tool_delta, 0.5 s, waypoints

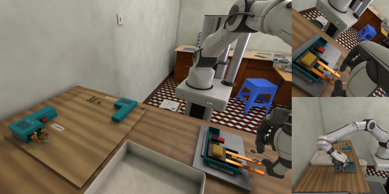R 332 348 244, -5 100 -3, 38 4 93, 16, tips 24 39 155, 25 90 156, 9 64 89, -14 61 79, -31 59 72. Base. Camera 433, 0 51 86, 100 0 0

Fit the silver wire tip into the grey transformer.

R473510526491502507485t500505498i501495498m500500500r500500500l501500500 B500500500
